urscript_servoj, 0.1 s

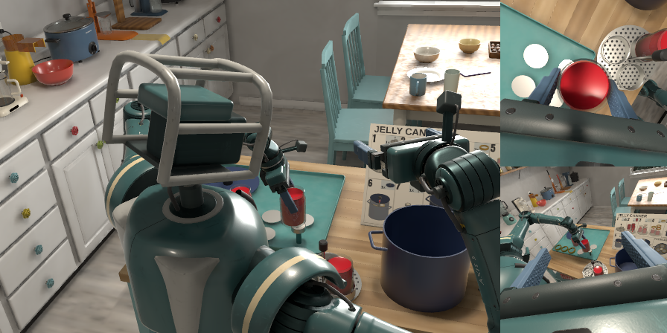R joints 66 63 7 125 -58 79 11, 291 -204 1454, 45 86 -24, 89 -46 1, 110. L joints 104 65 -112 114 -90 57 5, 467 245 1044, 27 -25 -93, -68 -73 0, 69. Torso joints 490. Base. Camera -344 -677 1876, 51 69 -51, 78 -63 -8
servoj([1.1589, 1.1073, 0.1213, 2.1747, -1.0065, 1.3735, 0.1993]) # right
rq_move(0) # right
servoj([1.8155, 1.1315, -1.9585, 1.9844, -1.5792, 0.9974, 0.0905]) # left
rq_move(95) # left
set_torso([0.490])
set_base([0.000, 0.000, 0.0000])

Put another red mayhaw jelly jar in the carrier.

servoj([1.1569, 1.1071, 0.1243, 2.1749, -1.0056, 1.3742, 0.1990]) # right
servoj([1.7736, 1.0595, -1.9399, 1.9443, -1.5272, 0.9751, -0.0644]) # left
rq_move(122) # left
set_base([0.000, 0.000, 0.0002])
